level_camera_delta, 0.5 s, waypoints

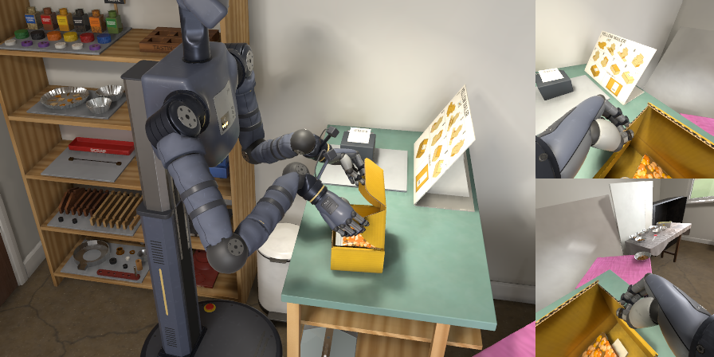R 235 938 1243, 66 70 26, 36 0 -93, 0, tips 16 40 124, 21 55 125, 4 52 125, -13 49 122, -28 51 110. L 266 937 1454, 55 70 -45, -63 0 -77, 0, tips 17 -39 124, 20 -54 126, 4 -51 124, -13 -46 121, -28 -49 110. Base. Camera 1951, -1 54 84, 100 2 0

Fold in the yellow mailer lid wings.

R478528523504513490500t498512495i500492498m501498499r500500500l500500500 L472529485493488491500t498488496i500512496m501502499r500500500l500500500
